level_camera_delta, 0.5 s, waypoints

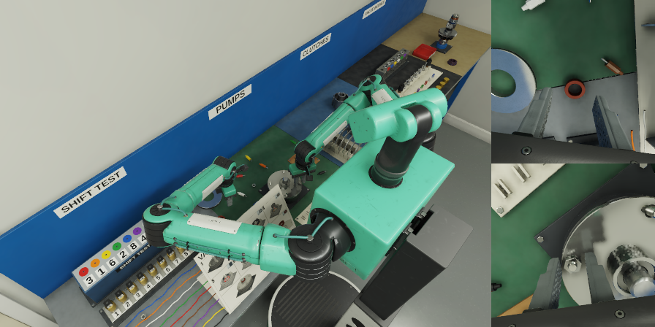R 224 1196 878, 0 100 0, -94 0 -33, 27. L -101 1133 748, 0 100 0, 40 0 -92, 45. Base. Camera 1273, -2 77 64, 100 2 0

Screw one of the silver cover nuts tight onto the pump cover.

R500500500500430499500 L500500500 B500500500
